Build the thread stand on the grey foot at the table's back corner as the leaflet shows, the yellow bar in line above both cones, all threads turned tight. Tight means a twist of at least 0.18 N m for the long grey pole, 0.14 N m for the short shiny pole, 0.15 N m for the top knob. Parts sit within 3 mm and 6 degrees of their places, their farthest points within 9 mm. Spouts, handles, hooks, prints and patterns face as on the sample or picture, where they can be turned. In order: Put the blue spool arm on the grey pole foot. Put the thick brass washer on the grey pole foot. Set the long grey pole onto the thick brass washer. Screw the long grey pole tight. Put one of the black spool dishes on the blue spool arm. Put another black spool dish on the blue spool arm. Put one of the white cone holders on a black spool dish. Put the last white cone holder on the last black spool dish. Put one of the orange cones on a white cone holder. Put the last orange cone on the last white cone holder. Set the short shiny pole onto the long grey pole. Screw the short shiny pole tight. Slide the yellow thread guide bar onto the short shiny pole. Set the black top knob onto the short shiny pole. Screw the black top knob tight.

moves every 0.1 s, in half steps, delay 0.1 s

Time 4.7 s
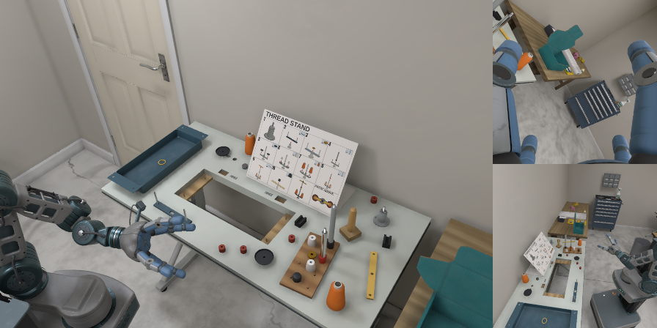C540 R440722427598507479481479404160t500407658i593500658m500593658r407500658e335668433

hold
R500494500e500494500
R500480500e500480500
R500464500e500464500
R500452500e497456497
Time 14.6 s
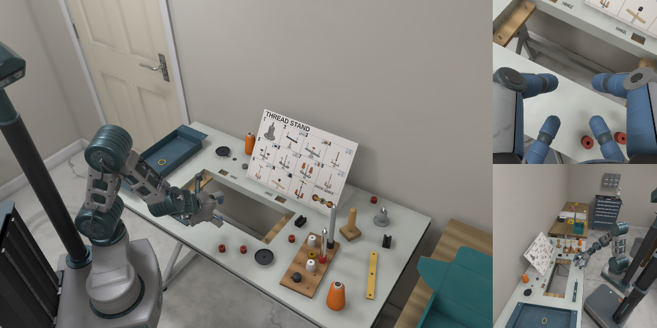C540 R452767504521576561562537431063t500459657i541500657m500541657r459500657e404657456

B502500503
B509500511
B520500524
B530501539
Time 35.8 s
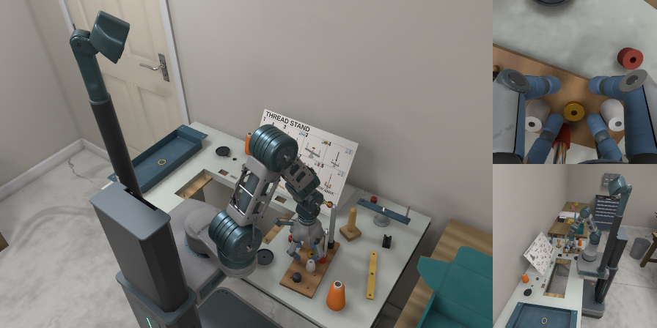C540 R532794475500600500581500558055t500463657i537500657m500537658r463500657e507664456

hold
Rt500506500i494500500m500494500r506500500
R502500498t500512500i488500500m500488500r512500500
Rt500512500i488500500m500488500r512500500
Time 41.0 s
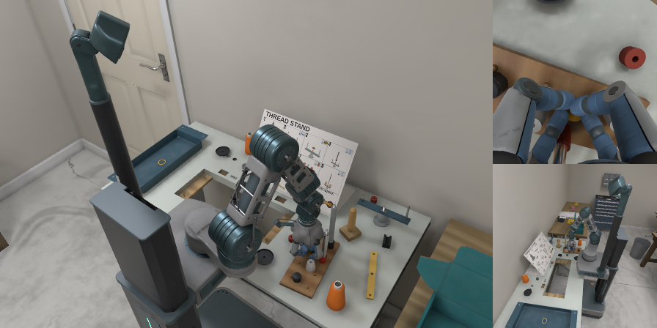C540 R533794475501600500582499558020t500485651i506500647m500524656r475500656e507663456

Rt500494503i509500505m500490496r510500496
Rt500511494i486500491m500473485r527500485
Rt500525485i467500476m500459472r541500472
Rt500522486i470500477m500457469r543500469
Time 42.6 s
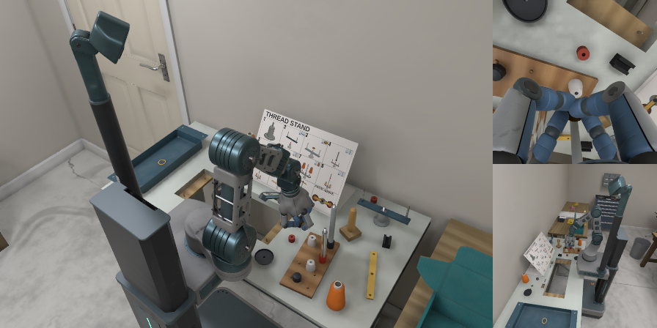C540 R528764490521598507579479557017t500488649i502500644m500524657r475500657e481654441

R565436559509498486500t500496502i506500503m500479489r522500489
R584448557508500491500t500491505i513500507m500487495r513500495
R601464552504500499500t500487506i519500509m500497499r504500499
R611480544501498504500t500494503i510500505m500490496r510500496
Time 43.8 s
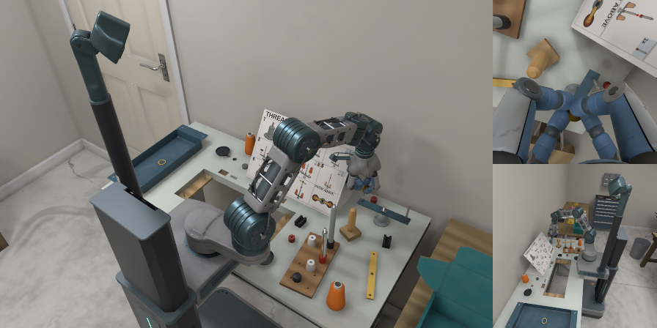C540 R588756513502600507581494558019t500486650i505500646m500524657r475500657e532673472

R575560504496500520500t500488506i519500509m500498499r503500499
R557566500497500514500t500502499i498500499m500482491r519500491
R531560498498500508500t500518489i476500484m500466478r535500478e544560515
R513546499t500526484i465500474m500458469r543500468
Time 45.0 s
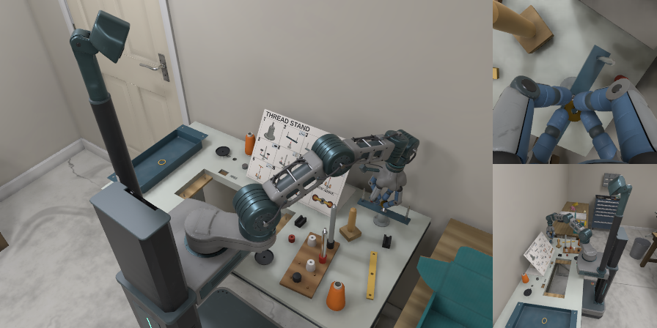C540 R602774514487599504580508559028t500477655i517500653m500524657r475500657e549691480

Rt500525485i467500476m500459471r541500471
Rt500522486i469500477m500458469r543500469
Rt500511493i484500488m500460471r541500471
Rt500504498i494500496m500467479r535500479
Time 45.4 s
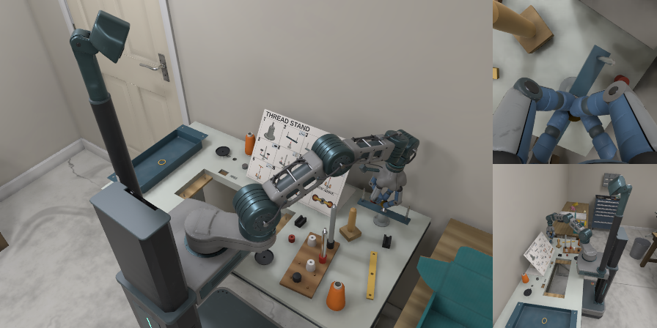C540 R602774514487599504580508559016t500488649i503500645m500524657r475500657e549691480

Rt500499501i501500500m500474485r527500485
Rt500494503i508500504m500482491r519500491
Rt500489505i515500507m500492496r510500495
Rt500487506i519500509m500498499r503500499
Rt500501500i501500501m500483492r518500492
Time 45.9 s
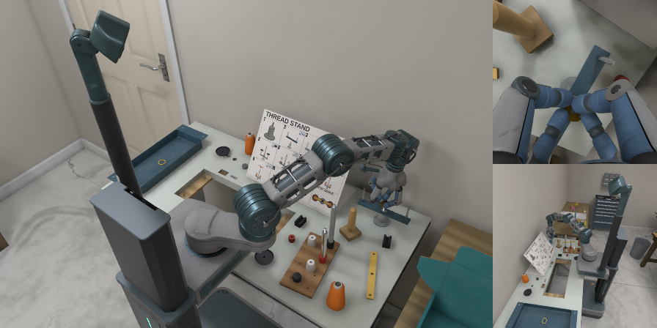C540 R602774514487599504580508559026t500479654i513500650m500524657r475500657e549691480

Rt500517491i478500487m500467480r533500480
Rt500526484i465500475m500458469r543500469
Rt500518489i474500481m500458469
Rt500508496i489500492m500463475r538500475
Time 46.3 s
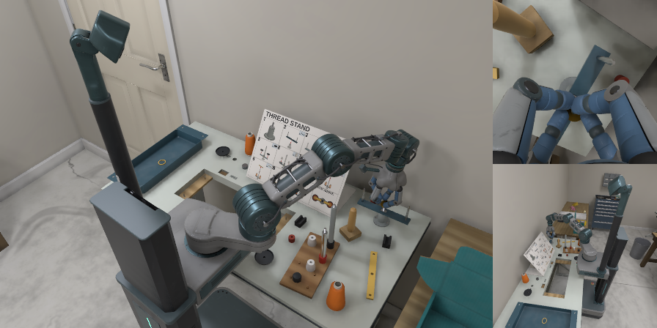C540 R603774514487599504580508559016t500488649i503500645m500524657r475500657e549691480

Rt500502499i497500498m500470482r531500482
Rt500497502i504500502m500478488r523500488
Rt500491505i511500506m500487494r514500494
Rt500487506i518500509m500496498r504500498
Rt500492504i512500506m500492497r508500497
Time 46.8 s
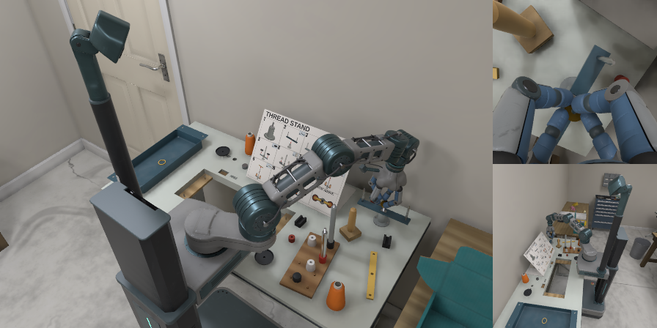C540 R602774514487599504580508559023t500482653i510500649m500524657r475500657e549691480

Rt500509495i489500493m500475486r526500486
Rt500524486i469500478m500461473r540500473
Rt500523485i469500477m500458469r543500469
R500504498500500502500t500513492i482500486
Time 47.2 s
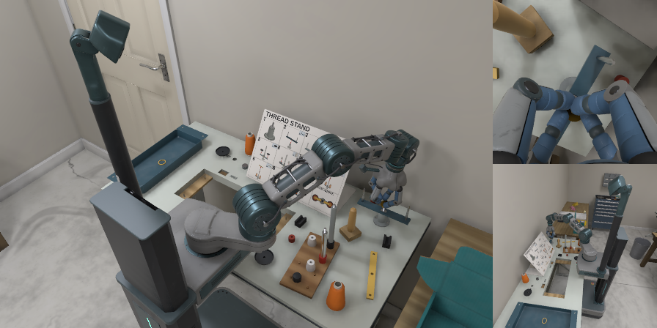C540 R603774514487599504580508559017t500488649i503500645m500524657r475500657e549691480

R500510498t500506496i492500494m500464476r537500476
R500512498t500501500i499500499m500472483r529500483
R500512500t500495503i507500504m500480490r521500490
R500512500t500490505i514500507m500489495r512500494
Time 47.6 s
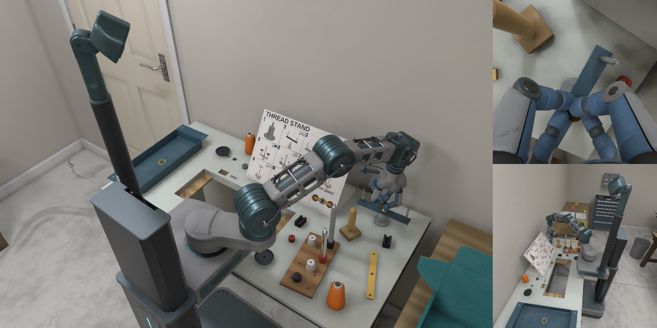C540 R603776513486599504580509559018t500487650i504500645m500524657r475500657e549692480

R500512500t500486506i520500510m500498499r503500499
R500510500t500499501i503500502m500483492r518500492
R500510500t500516491i480500487m500467480r534500479
R500512500t500526484i466500475m500458469r543500469
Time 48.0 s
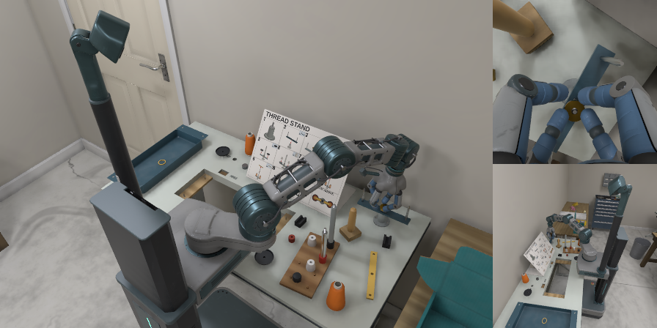C540 R603779513487599504580508559022t500483653i512500650m500524657r475500657e550694480

R500512500t500519488i474500480
R500512500t500508496i489500493m500463475r538500475
R500508500t500502500i498500499m500470483r531500482
Rt500496502i505500503m500478488r523500488
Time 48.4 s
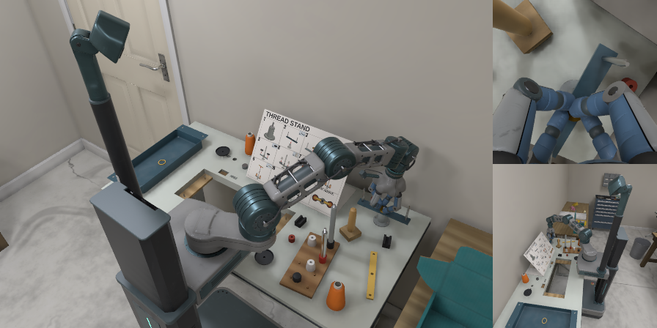C540 R603781513487599504580509559017t500488650i503500645m500524657r475500657e550694480

Rt500492504i512500506m500487494r514500493
Rt500487506i519500509m500496498r505500498
Rt500496502i507500504m500487494r514500494
Rt500512493i484500490m500470482r531500482
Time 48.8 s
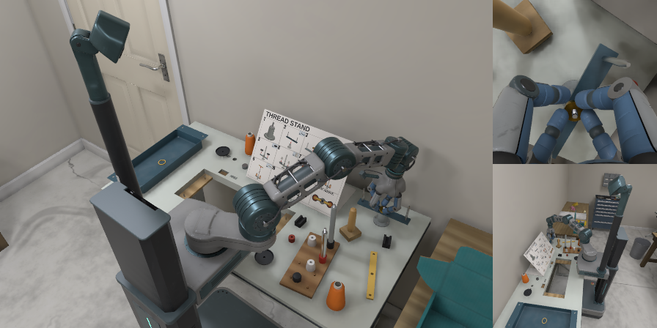C540 R603781513487599504580509559028t500477655i518500653m500524657r475500657e550695480

Rt500525484i467500475m500458469r543500469
Rt500520488i472500479
Rt500509495i487500491m500461473r540500473
Rt500503499i496500498m500468481r533500480
Rt500498502i503500502m500476487r525500487
Rt500493504i510500505m500484492r517500492
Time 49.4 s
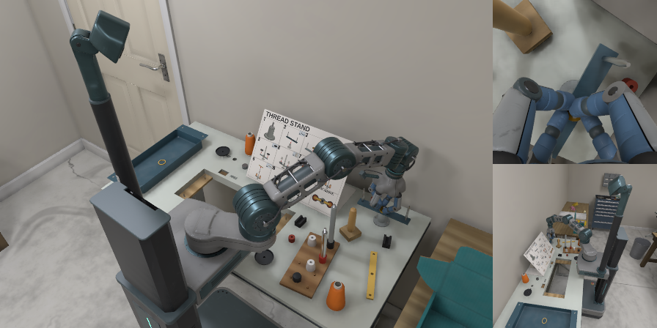C540 R603781513487599504580509559018t500487650i504500646m500524657r475500657e550695480

Rt500488506i517500508m500493497r508500497
Rt500488505i518500508m500498499r503500499
Rt500504498i496500498m500480490r521500490
Rt500520488i474500483m500465477r536500477
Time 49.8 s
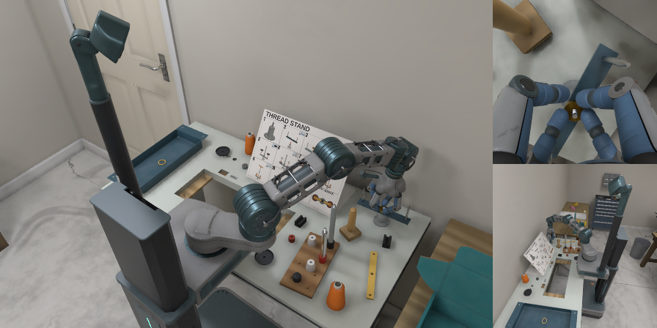C540 R603781513487599504580509559030t500475656i520500653m500524657r475500657e550695480

Rt500526484i466500475m500458469r543500469
Rt500516490i477500483
Rt500506497i491500494m500464477r537500476
Rt500501500i499500500m500472484r529500483
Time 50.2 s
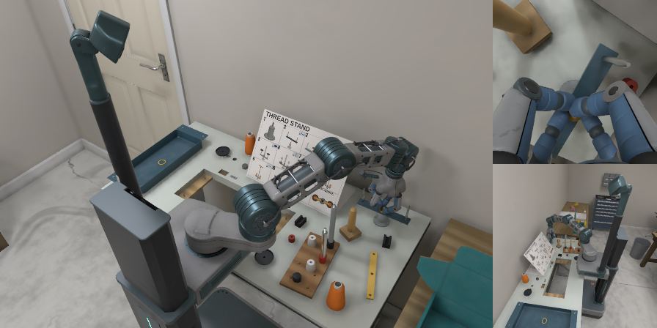C540 R603781513487599504580509559017t500488649i503500645m500524657r475500657e550695480

Rt500496503i506500504m500480490r521500489
Rt500491505i513500507m500489495r512500495
Rt500486506i520500509m500498499r503500499
Rt500496502i507500504m500489495r512500495
Rt500512493i484500490m500472484r529500483
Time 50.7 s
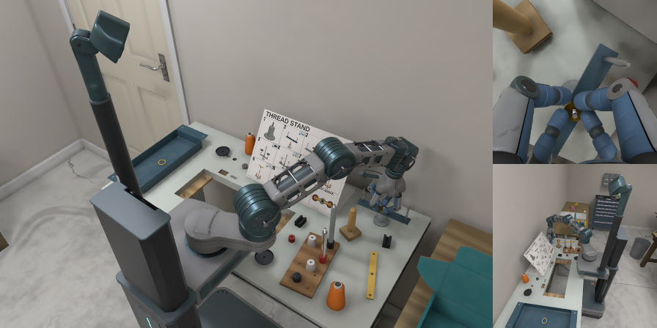C540 R603781513487599504580508559029t500476655i518500653m500524657r475500657e550695480

Rt500526484i466500475m500458470r543500469
Rt500521487i471500478m500458469
Rt500509495i486500490m500461473r540500473
Rt500503499i495500497m500468480r533500480
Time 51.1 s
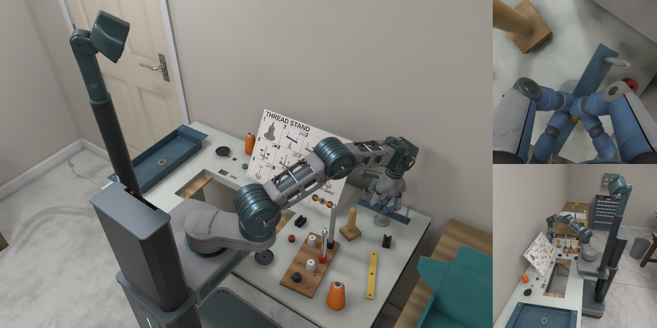C540 R603781513487599504580508559017t500488649i503500645m500524657r475500657e550695480

Rt500498502i502500502m500476487r525500486
Rt500493504i509500505m500484492r517500492
Rt500488506i517500508m500493497r508500497
Rt500488505i519500508m500498499r503500499
Rt500504498i496500498m500480490r521500490
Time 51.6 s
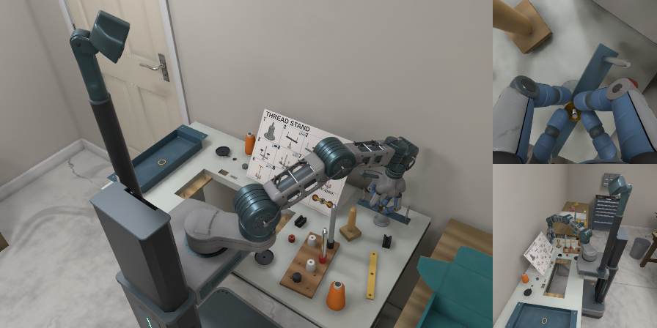C540 R603781513487599504580509559029t500476656i518500653m500524657r475500657e550695480

Rt500520488i474500482m500465477r536500476
Rt500526484i465500474m500458469r543500468
Rt500516490i477500483
Rt500506497i491500495m500464477r537500476
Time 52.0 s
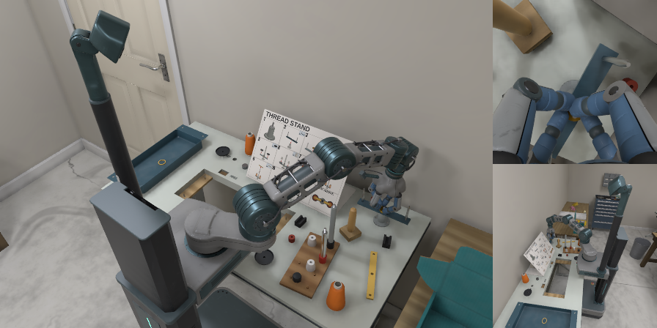C540 R603781513487599504580509559016t500488649i503500644m500524657r475500657e550695480

Rt500501500i499500500m500472484r529500483
Rt500496503i506500504m500480490r521500489
Rt500491505i513500507m500489495r512500495
Rt500486506i520500509m500498499r503500499
Rt500496502i508500504m500489495r512500495
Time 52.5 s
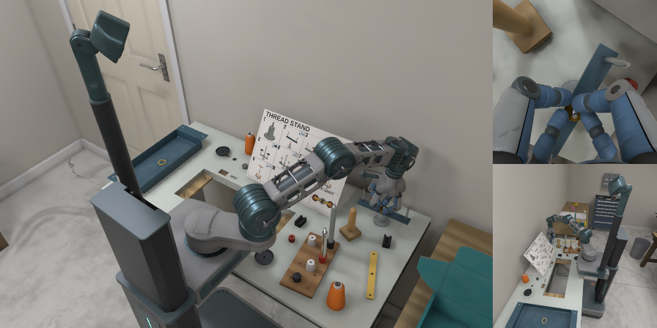C540 R603781513487599504580508559026t500478655i515500652m500524657r475500657e550695480

Rt500512493i485500490m500472484r529500483
Rt500526484i466500475m500458470r543500469
Ri470500477m500458469
Rt500507495i487500490m500466477r536500476
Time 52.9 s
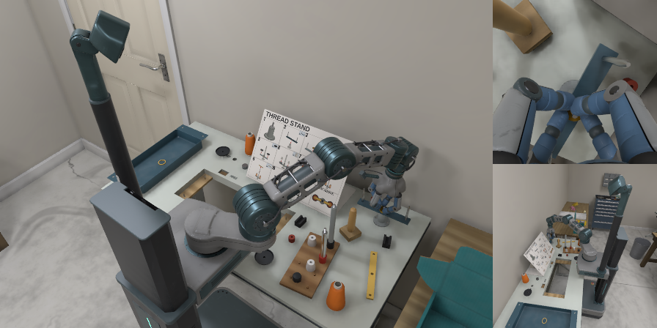C540 R603781513487599504580508559016t500488649i503500644m500523656r475500657e550695480

R500498502t500490504i511500505m500487493r514500492
Rt500475509i531500512m500508500r493500500
R500496500t500474508i534500512m500514501r488500500
R498482498t500483505m500516502r487500501
R498462498t500494501i512500503m500509501r492500501
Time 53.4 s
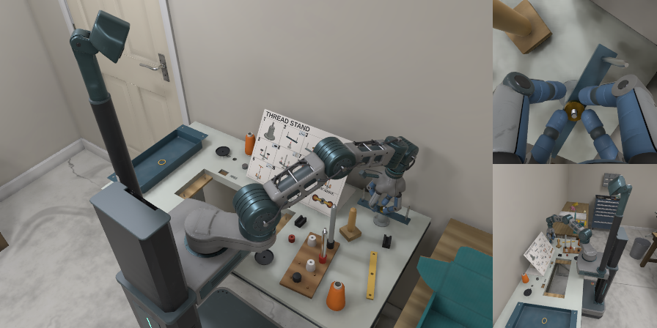C540 R603781514487599504580508559042t500467657i526500654m500528656r471500657e550694480

R491440494499500496500i504500501m500503500r498500500
R482424488500500492500t500501500
R469416475503502484500m500499500
R456418466507500479500e415422437
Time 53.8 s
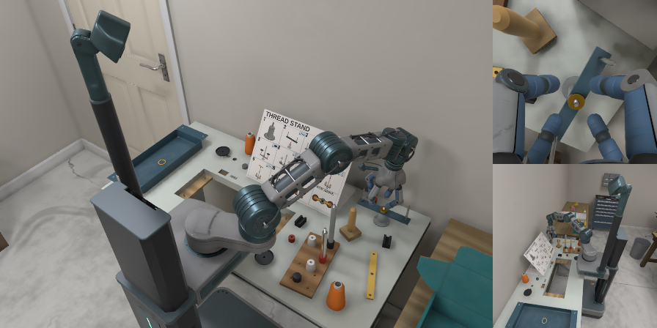C540 R600767512491600504581505559056t500462658i537500657m500537657r463500657e542682475

R448424465506498473500i499500500
R444430466506498471500
R441434469504498470500t500501499
R439434469504496472500t500501499
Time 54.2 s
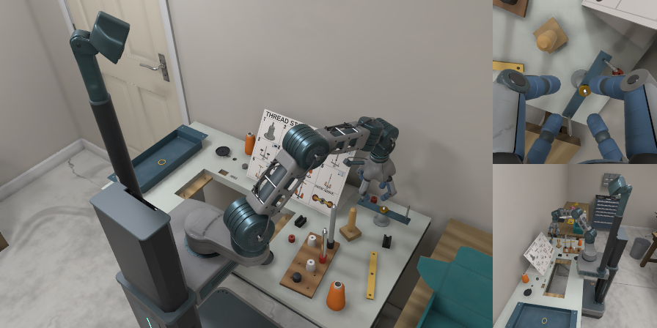C540 R590751504512599509579485559055t500463658i537500657m500536657r463500657e519666462

R431432467501492478500t500501500
R424432465495490485500
R420440463492490500500
R423452459488492516500
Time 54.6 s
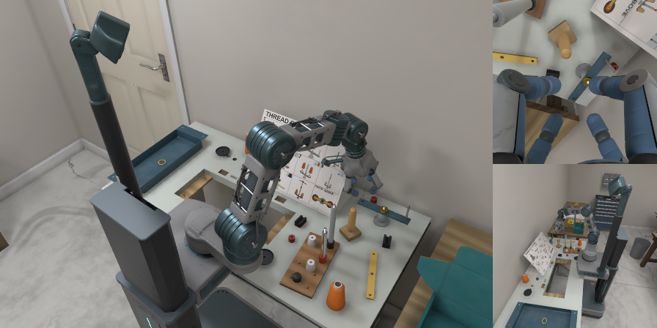C540 R575737497527596510573474564054t500464657i536500657m500536657r463500657e499657450

R429468456488494526500
R433480457487496532500
R443496459489498530500
R456512464493500523500
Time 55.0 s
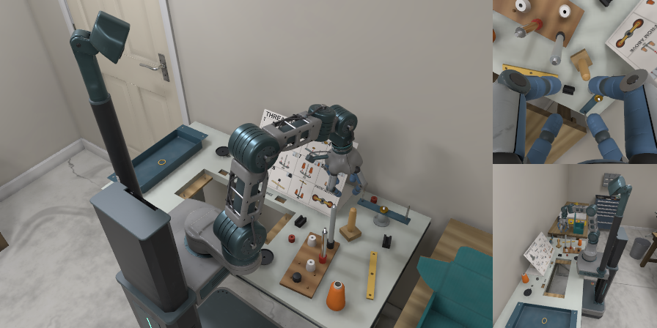C540 R560730488510599503573491568054t500464657i536500657m500536657r463500657e494655446

R473526474497500516500
R486532487498500508500
R497526497
hold
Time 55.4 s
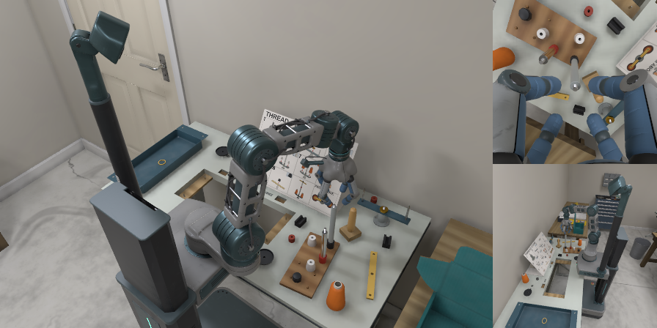C540 R555736483501600501573499568054t500464657i536500657m500536657r463500657e494655445

hold
hold
R500518502t500505500i496500500m500496500r504500500
R500538502
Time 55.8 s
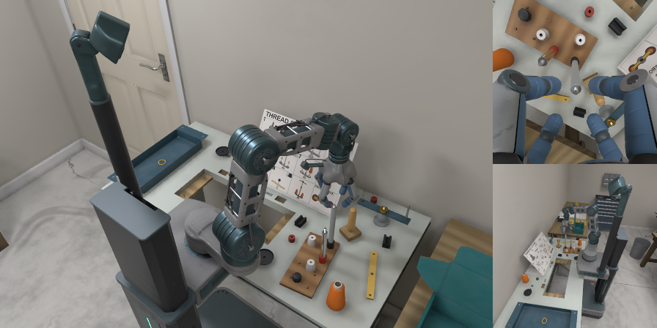C540 R555737483501600501573499568053t500464657i536500657m500536657r463500657e495655445

R500556500t500505500i496500500m500496500r504500500
R500566500t500503500i496500500m500496500r504500500
R498568500t500503499i496500499m500495499r505500499
R500560500t500512495i483500493m500482493r518500493e517516508
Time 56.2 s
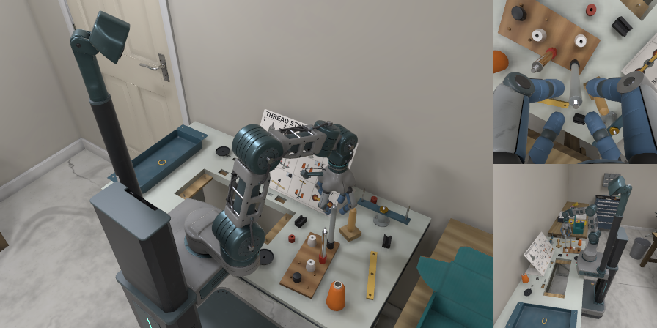C540 R554749483500600501573499568042t500470657i531500657m500531657r469500657e498657448

R500548500t500504498i495500498m500495498r505500498
R498536500t500509497i487500495m500487495r513500495
R500520502t500493503i508500504m500508504r492500504
Ri508500504
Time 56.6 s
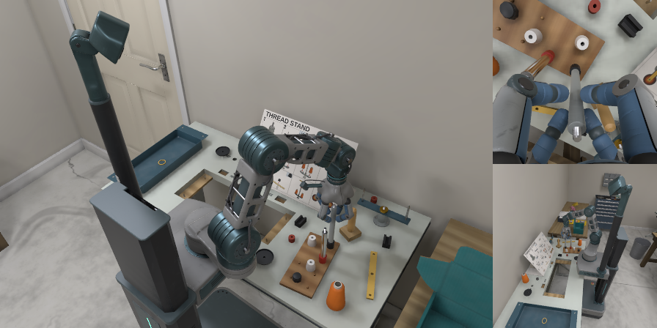C540 R554759483500600501573499568022t500479654i520500653m500519653r481500653e501659449

Rm500510504
hold
hold
hold
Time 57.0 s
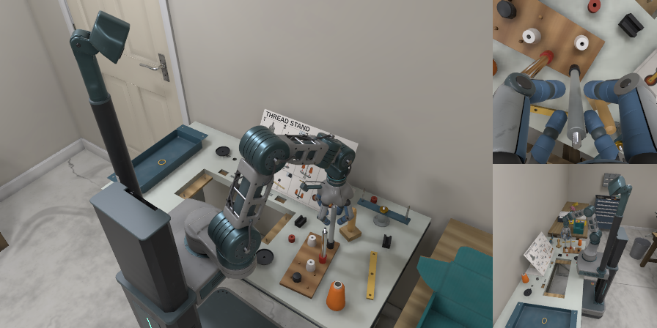C540 R554759483501600501573499568039t500471657i529500657m500529657r471500657e501659449

hold
Rt500510500i490500500m500490500r510500500
Rt500511500i489500500m500488500r512500500
Rt500512500i488500500m500488500r512500500
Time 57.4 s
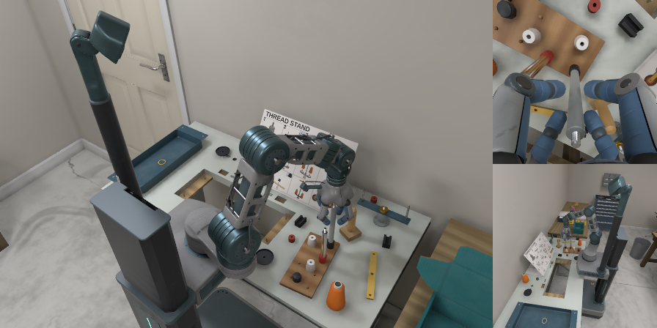C540 R554759483501600501573499568031t500475658i525500657m500525658r475500658e501659449

Ri494500500r506500500
Rt500508497i489500495m500489495r511500495
Rt500516491i476500485m500475485r525500485
Rt500524483i464500473m500464472r536500472
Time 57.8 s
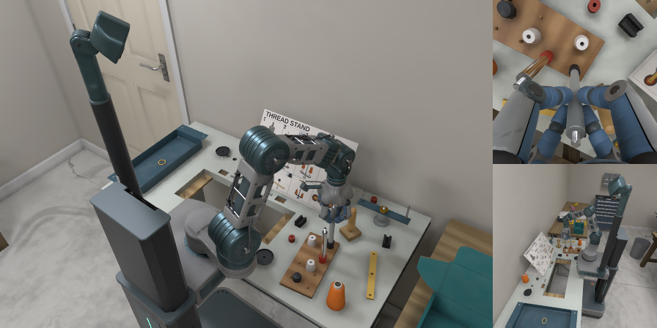C540 R554759483501600501573499568013t500484657i516500657m500517657r484500657e501659449

Rt500524483i464500472m500463471r537500471
Ri464500472m500463471r537500471
Rt500524484i463500472m500463471r537500471
R500490500i463500471m500462470r538500470
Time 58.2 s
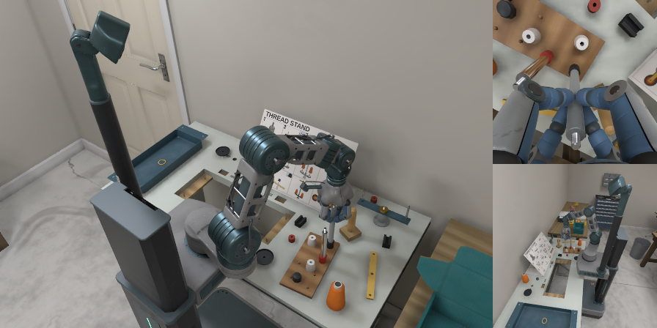C540 R554759483501600501573499568011t500485655i515500656m500515656r485500656e501659449

R500470500t500525483i462500470m500461469r538500469
R502452498500496500500i461500469m500461468r539500468
R506444499500488500500t500526482i461500468m500460467r540500467
R522446503500474502500
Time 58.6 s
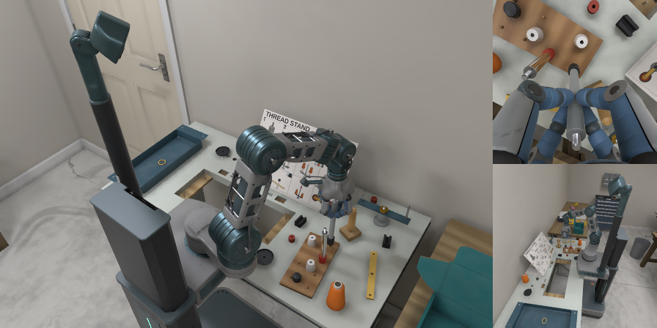C540 R555751483501600501571499571011t500485655i515500656m500515656r485500656e498657447

R546450506500456502500
R564458507500440500500
R572468507498430500500
R571478511498424500500
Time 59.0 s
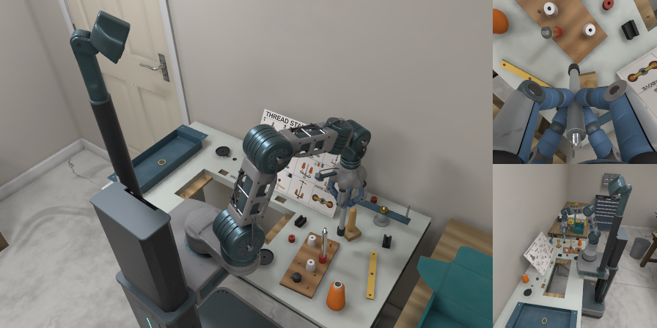C540 R567741484500600501537499593011t500485655i515500656m500515656r485500656e506659450

R568488515500420498500
R566494518500418498500
R561496519500416498500e554532526
R560500527500416500500
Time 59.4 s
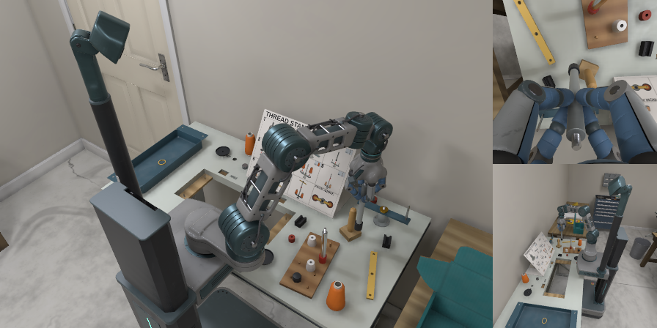C540 R581740488499600501478499598011t500485655i515500656m500515656r485500656e517664456

R557502530500416500500
R558502537500418498500
R556502543500420498500
R555500550500422498500
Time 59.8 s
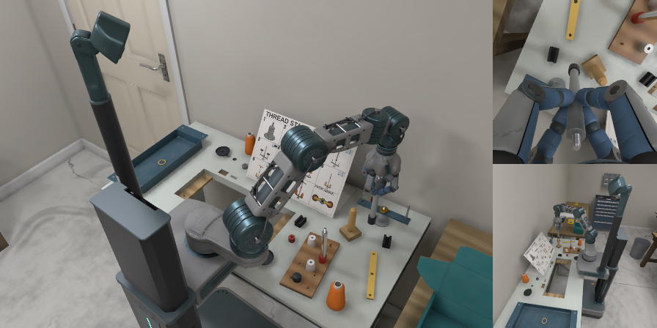C540 R593740495498600500427499568011t500485655i515500656m500515656r485500656e529671464

R555498561500426500500
R551496566500434500500
R544496562500444498500
R532496550500456498500
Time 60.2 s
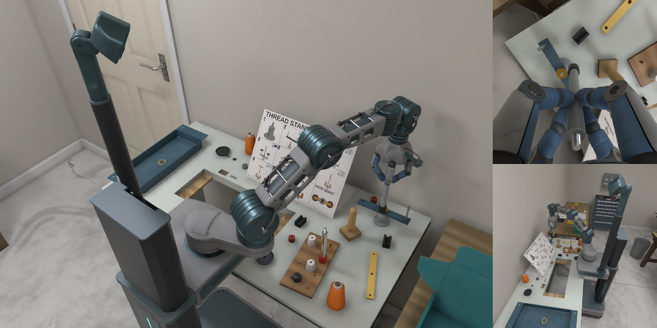C540 R604740508498600500403498526011t500485655i515500656m500515656r485500656e541680476

R518502530500472498500
R509506514502484500500
hold
hold
